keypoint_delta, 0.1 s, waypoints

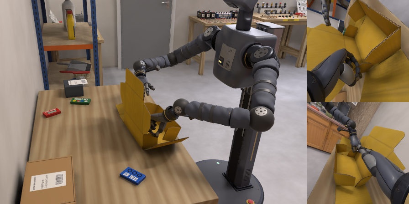R -13 659 1359, 17 87 -46, -1 -47 -88, 27, tips 58 103 75, 26 140 101, 4 149 107, -17 143 99, -41 118 90. L 13 716 1091, -41 88 -25, 51 0 -86, 0, tips 17 -37 106, 19 -51 107, 6 -45 62, -10 -43 56, -22 -41 51. Base. Camera 778, 2 45 90, 100 -4 0

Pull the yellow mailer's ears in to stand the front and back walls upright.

R510530509500502506500498498t498502499i501503496m501505495r500501498l501504495 L499504497503501501503501501t502486491i504515489m500501501r500500500l501502502 B499500500
